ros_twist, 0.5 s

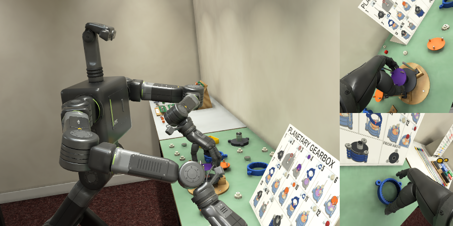R 566 -515 43, 0 0 -100, 88 -47 0, 96, tips 15 -12 123, 24 106 124, 6 106 125, -10 41 66, -21 39 60. L 432 -81 91, 0 3 -100, -98 21 0, 54, tips 15 -11 124, 23 -80 126, 6 -80 125, -10 -41 61, -21 -40 56. Base. Camera 669 -1317 628, -26 93 -24, 96 24 -12

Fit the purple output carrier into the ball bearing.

right_twist: {linear: {x: 0.000, y: -0.001, z: 0.001}, angular: {x: 0.00, y: 0.00, z: 0.00}}
right_gripper: {position: 0.096}
right_thumb: {thumb_x: 0.000, thumb_y: 0.000, thumb_z: 0.000}
right_index: {index_x: 0.000, index_y: 0.000, index_z: 0.000}
right_middle: {middle_x: 0.000, middle_y: 0.000, middle_z: 0.000}
right_ring: {ring_x: 0.000, ring_y: 0.000, ring_z: 0.000}
right_little: {little_x: 0.000, little_y: 0.000, little_z: 0.000}
left_twist: {linear: {x: 0.002, y: 0.000, z: -0.012}, angular: {x: 0.00, y: 0.00, z: 0.00}}
left_gripper: {position: 0.039}
left_thumb: {thumb_x: 0.000, thumb_y: 0.000, thumb_z: 0.000}
left_index: {index_x: 0.000, index_y: 0.000, index_z: 0.000}
left_middle: {middle_x: 0.000, middle_y: 0.000, middle_z: 0.000}
left_ring: {ring_x: 0.000, ring_y: 0.000, ring_z: 0.000}
left_little: {little_x: 0.000, little_y: 0.000, little_z: 0.000}
cmd_vel: {linear: {x: 0.000, y: 0.000}, angular: {z: 0.000}}
